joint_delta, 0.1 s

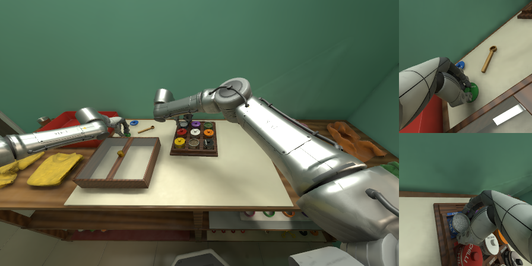R joints 94 14 -102 60 75 -85 122, 784 -17 73, -2 -1 -100, 60 -80 0, 51, tips 13 18 134, 26 86 136, 7 84 135, -11 47 60. L joints 68 62 -84 86 59 -33 45, 786 334 35, 6 -2 -100, -97 23 -6, 12, tips 16 -37 134, 25 -64 135, 7 -65 134, -11 -43 71. Torso joints 661. Base. Camera 140 -10 566, 73 -12 -67, -16 -99 0

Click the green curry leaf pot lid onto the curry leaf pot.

R526576509616491496503510t499494500i499505500m500505500r500498504 L498498500498497501501497t500499501i500503500m500503501r500500500 B500500500
